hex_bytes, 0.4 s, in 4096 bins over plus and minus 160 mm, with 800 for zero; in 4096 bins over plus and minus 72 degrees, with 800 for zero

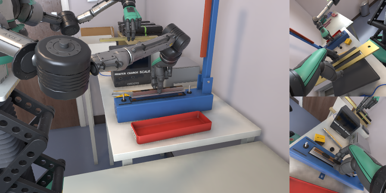R 45 306 729, 0 100 0, -24 0 97, 9, tips 15 36 124, 24 60 125, 6 61 124, -9 40 58, -21 40 53. L -74 185 1071, 0 100 0, -26 0 97, 34, tips 16 -24 124, 24 -72 126, 6 -73 125, -11 -43 56, -22 -42 51. Base. Camera 406, -1 42 91, 100 1 0

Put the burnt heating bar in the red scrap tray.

7C54718148048037D9FFF8008008008008008008008008007F78167ED7F98117E2804800802800800800CCC800800800800800800800800800800800800800800800800800800
